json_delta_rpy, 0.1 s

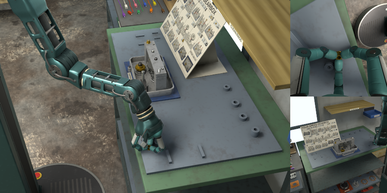R 437 -265 873, 0 0 -100, -61 79 0, 10, tips 0 -13 135, 12 7 136, -11 6 135. Base. Camera 258 -1169 1941, 13 73 -66, 98 -19 -1

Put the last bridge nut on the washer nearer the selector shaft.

{"arm": {"position": {"x": 0.3, "y": 0.3, "z": 4.9}, "grip": 0.00}}
